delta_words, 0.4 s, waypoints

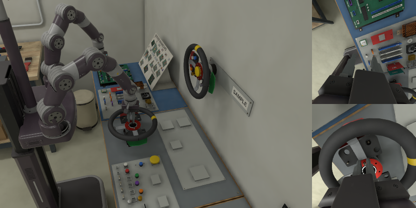R -122 985 1129, 0 100 2, 100 0 3, 15. L -349 888 1534, 1 100 0, 97 -1 -24, 46. Base. Camera 1951, 1 61 79, 100 -2 0

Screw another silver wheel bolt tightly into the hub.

R right 0 ccw 57 tipright 1 L right 0 tipaway 0 B500500500
